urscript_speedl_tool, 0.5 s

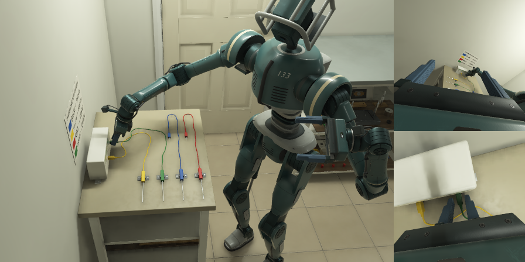R -332 1091 1271, -40 91 -4, -9 0 100, 26. L 308 683 820, -99 7 12, 9 -34 94, 110. Base. Camera 1144, 2 63 78, 100 -3 0

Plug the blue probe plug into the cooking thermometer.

speedl(in_tool([-0.020, 0.010, -0.050, 0.13, 0.00, -0.32]), a=5) # right
rq_move(195) # right
speedl(in_tool([0.000, 0.000, 0.000, 0.00, 0.00, 0.00]), a=5) # left
rq_move(0) # left
set_base([0.000, 0.000, 0.000])
